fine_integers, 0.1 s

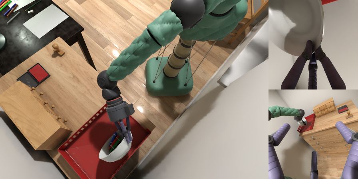R 425 -14 360, 50 86 -11, 86 -50 4, 102. L 484 761 166, -30 86 -42, -81 -46 -35, 7. Camera 480 797 812, -4 -35 -93, -100 3 3
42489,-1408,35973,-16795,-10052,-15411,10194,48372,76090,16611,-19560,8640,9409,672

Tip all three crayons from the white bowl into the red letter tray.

42472,-1395,35976,-16773,-10049,-15422,10197,49827,74318,17575,-17645,8465,11369,0
